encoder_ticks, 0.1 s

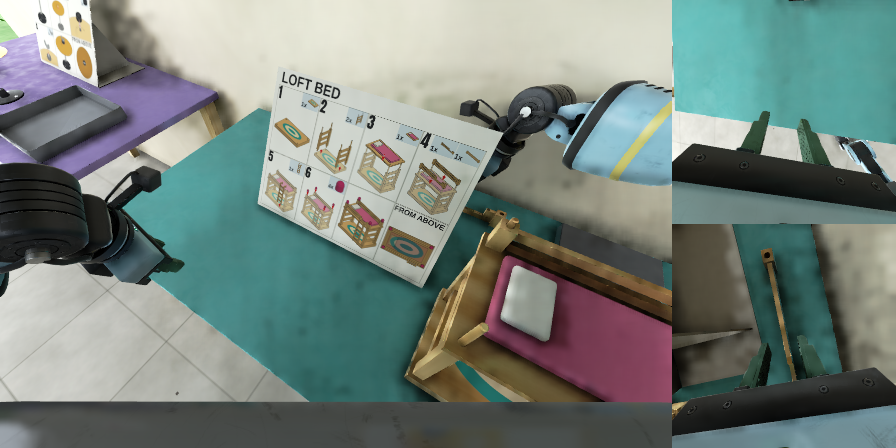R joints 117 43 -98 75 -79 60 -29, 648 -258 77, 20 32 -93, 84 -54 0, 38. L joints 94 67 -68 137 -117 89 26, 429 281 116, 34 3 -94, -61 -75 -24, 40. Torso joints 371. Base. Head 0 53. Camera 201 0 504, 60 0 -80, 0 -100 0
3375,2539,936,2901,1150,2733,1717,38,3121,2813,1271,3612,716,3065,2348,40,371,0,0,2048,2049,2651

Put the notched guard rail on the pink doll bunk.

3356,2521,938,2871,1158,2729,1708,38,3121,2813,1271,3611,716,3065,2348,40,371,0,0,2048,2050,2650
